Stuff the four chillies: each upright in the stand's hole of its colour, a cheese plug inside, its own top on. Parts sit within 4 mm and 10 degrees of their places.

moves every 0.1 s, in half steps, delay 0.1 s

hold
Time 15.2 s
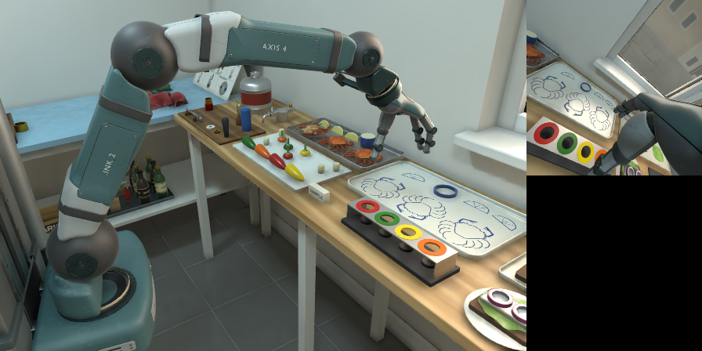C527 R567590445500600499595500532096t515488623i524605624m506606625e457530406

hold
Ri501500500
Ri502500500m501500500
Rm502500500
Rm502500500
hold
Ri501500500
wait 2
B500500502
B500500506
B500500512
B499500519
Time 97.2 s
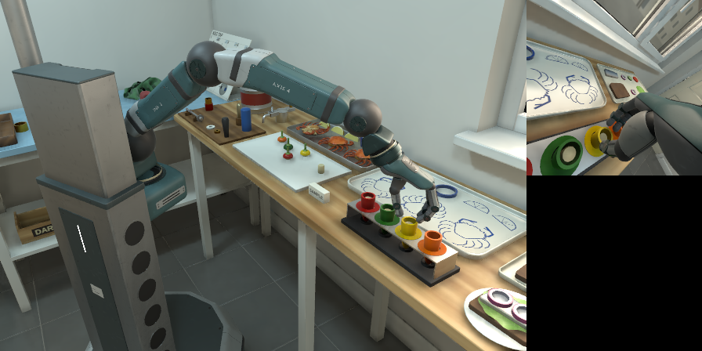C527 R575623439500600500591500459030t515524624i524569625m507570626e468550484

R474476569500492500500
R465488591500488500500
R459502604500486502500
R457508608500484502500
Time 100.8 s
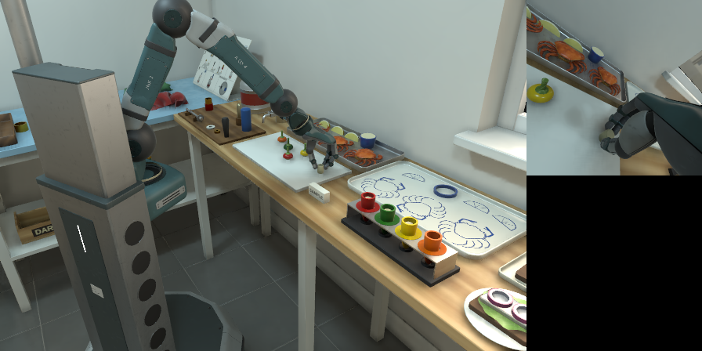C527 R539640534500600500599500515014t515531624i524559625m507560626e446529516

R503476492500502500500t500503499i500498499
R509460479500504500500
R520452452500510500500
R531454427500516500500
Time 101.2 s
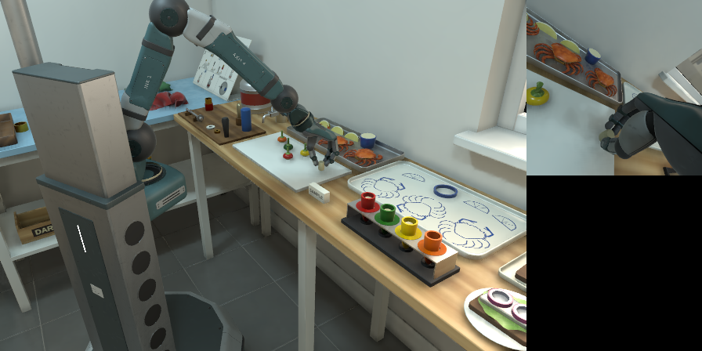C527 R539636532500600500599500514014t516531624i524559625m507560625e443528515

R539462408500520500500
R542468400500520500500
R541472396500522500500
R541476394500520500500
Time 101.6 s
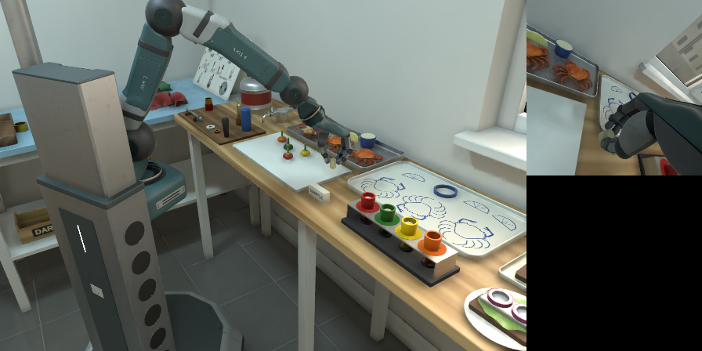C527 R547628516500600500600500501013t516531624i524559625m507559625e443528511

R541478394498520500500
R543480392498518500500
R543482392500518500500
R541484392500518500500
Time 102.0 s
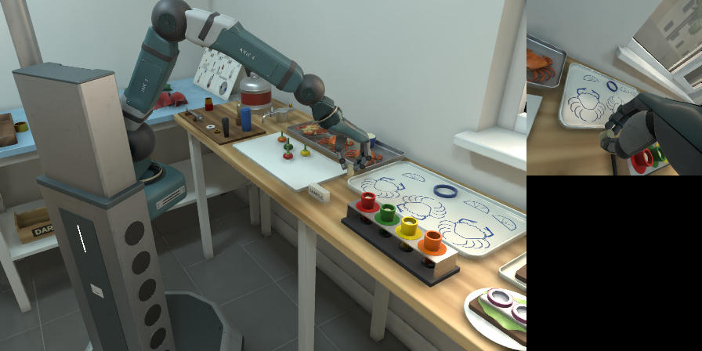C527 R556622492499600500599501485013t516531624i524559625m507559625e450531503

R541484394500518498500
R541484394498516498500
R541488392498516500500
R541490394500516500500
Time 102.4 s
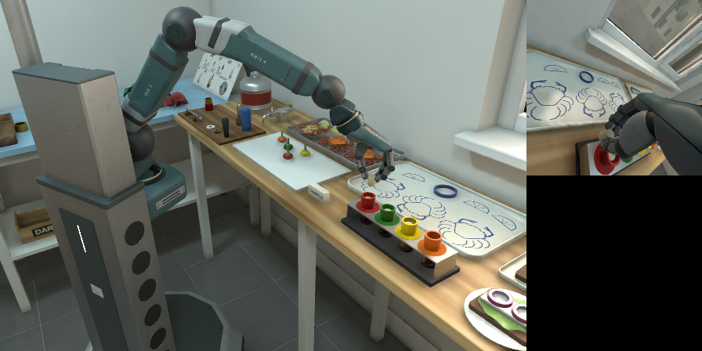C527 R564619473500600500597500474013t516531624i524559625m507559625e455535498

R543492394500514498500
R543492394498514498500
R541494394498512498500t499503499i500499500
R541498394498512500500
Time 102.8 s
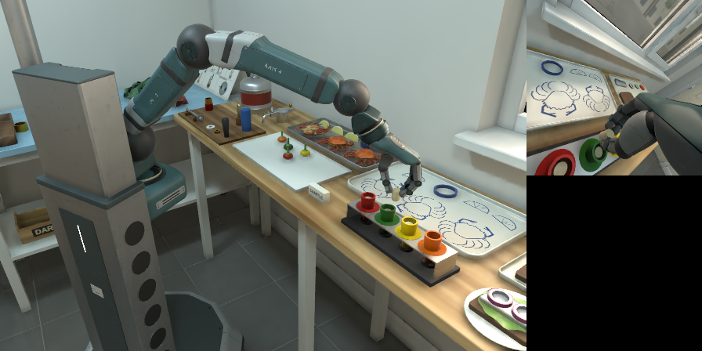C527 R574617449500600500593500463013t516531624i524559625m507559625e466547487

R538502400500512500500
R535506411500510498500
R526508431498508498500
R518510452
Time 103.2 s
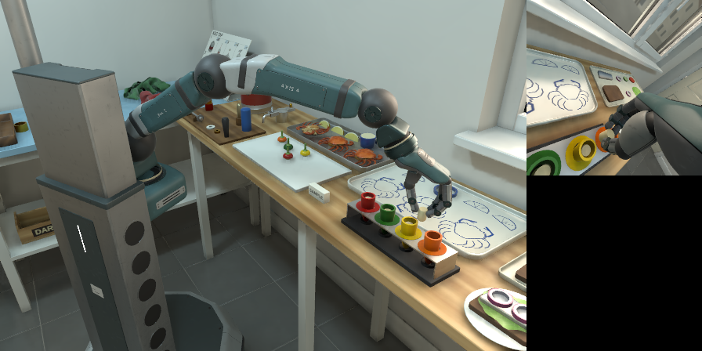C527 R581618430499600500590501456013t515531624i524559625m507560625e475563478

R511508475
R503502490500502498500
hold
hold
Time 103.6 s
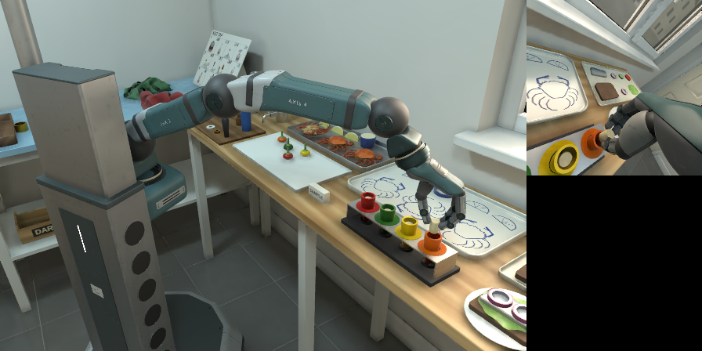C527 R583620425500600500589500454013t515531624i524559625m507560625e477567476

R502512498
R504524498
R504528498
R502522500
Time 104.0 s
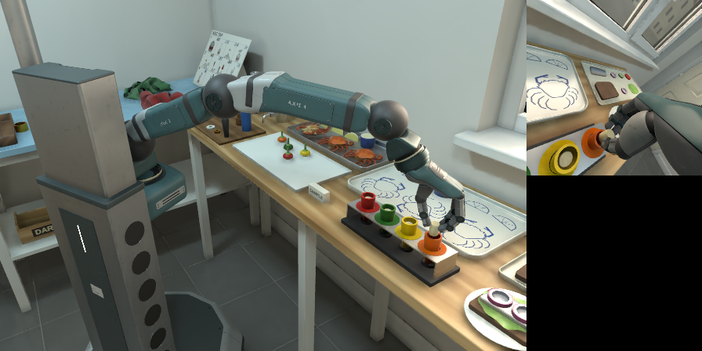C527 R583622425500600500589500454013t515531624i524559625m507560625e477567476

R500512500
hold
hold
hold
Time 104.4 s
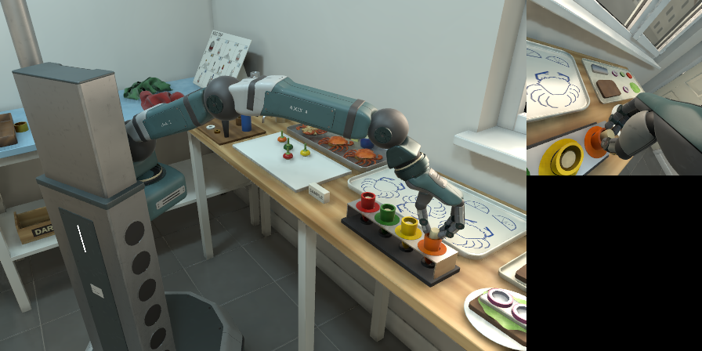C527 R584625425500600500589500454013t515531624i524559625m507560625e477568475

R500498500t500502500m500499500
R500496500t500501500i500499500m500499500
Rt500498500i500502500m500502500
Rt500496500i500505500m500504500
R498496500t500489500i500513500m500513500
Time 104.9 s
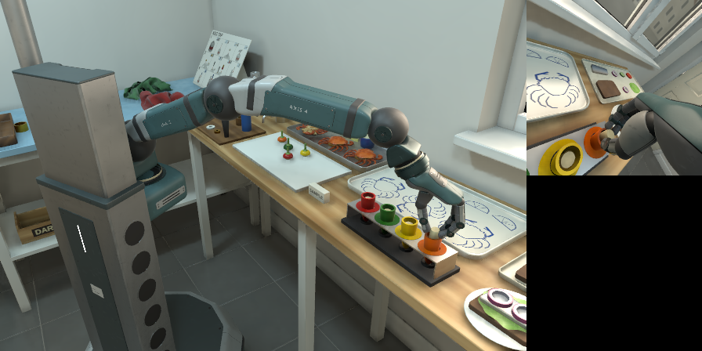C527 R584624425500600500589500454017t515529624i524561625m507561625e477568475

R498490504t500486500i500516500m500516500
R492478519500498500500t500490500
R485472541500494500500
R474474569500492500500
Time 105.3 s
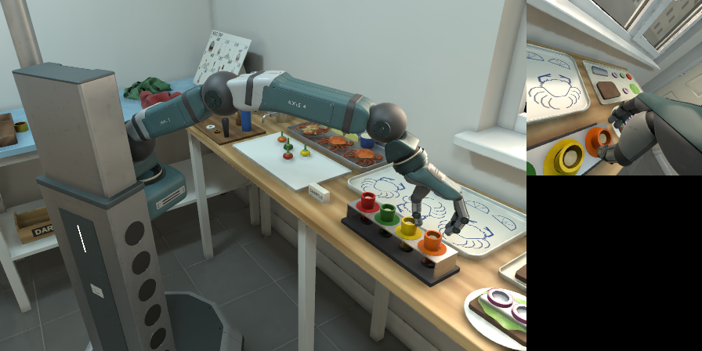C527 R582621429500600500590500455045t514517624i524576625m507577625e475563478

R463486594500488500500
R457496606500488500500t501500500
R457500610500486502500
R459504610502486502500
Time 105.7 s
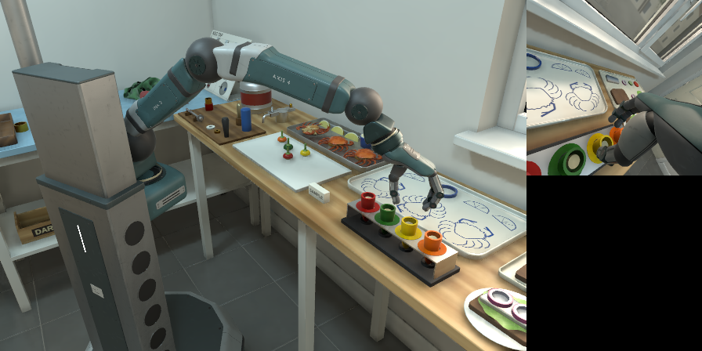C527 R575619446501600500592499462046t515516624i524577625m507577625e468549485

R459506610502486502500
R459508612500484500500
R459510612500484500500
R459510612502484502500
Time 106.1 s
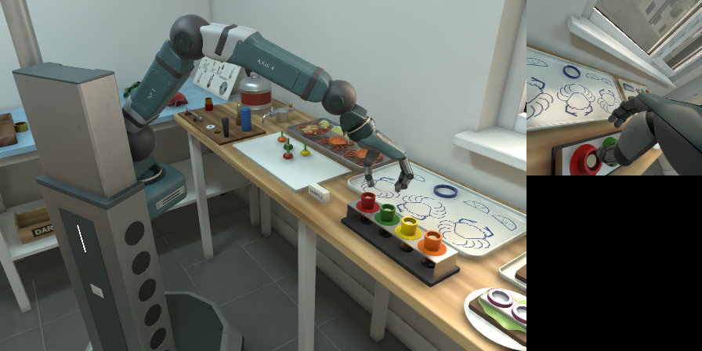C527 R566620468501600499596499473045t515517624i524577625m507577625e459538495

R459512612502482502500
R461512612500482502500
R461512612500480500500
R461512610502480500500
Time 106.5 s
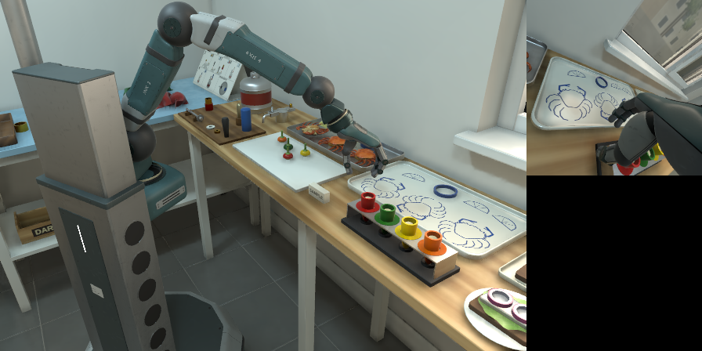C527 R557623493501600499599499487045t515517624i524577625m507577625e450531505

R459514612502480502500
R458514614502480502500
R458514614500478500500
R459514612500478500500
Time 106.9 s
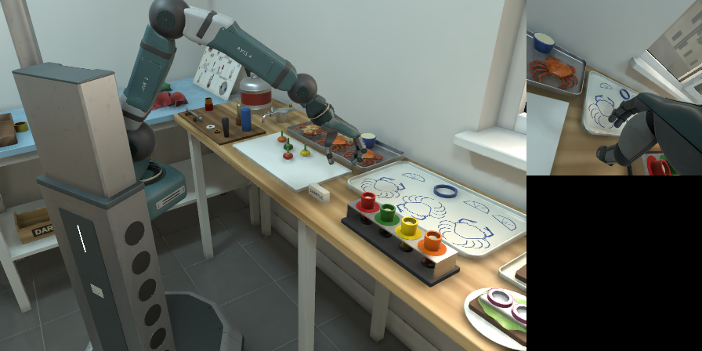C527 R548626515500600500600500501045t515517624i524577625m507577625e444528511

R459514612500478500500
R459514612502476500500
R458514614500476500500
R458514614500476502500
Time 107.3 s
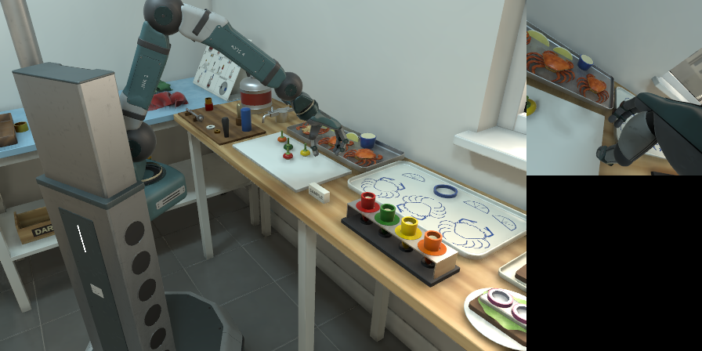C527 R541629535501600500599499516045t515517624i524577625m507577625e441527515

R458514614502476502500
R459514608502476500500
R462512600502478500500
R470508579500482500500
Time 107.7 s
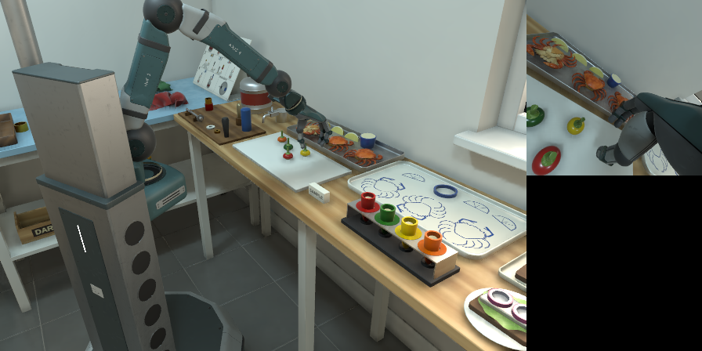C527 R532632558500600500594500534045t515517624i524577625m507577625e439527521

R477504558500488500500
R486500533502494500500
R494500515
hold
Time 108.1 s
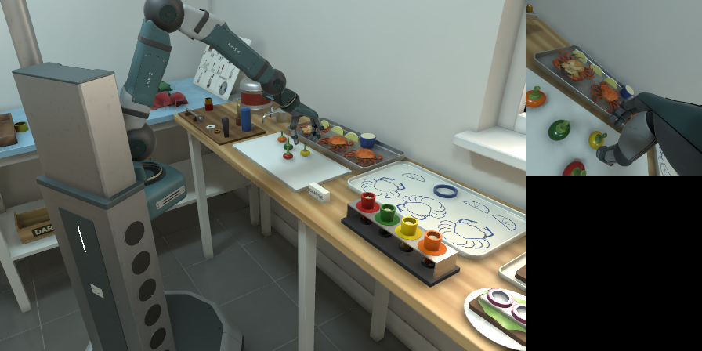C527 R529632566500600500592500540045t515517624i524577625m507577625e439527523

hold
R500528500t500505500i500495500m499495500
R500552500
R500556500m500495500
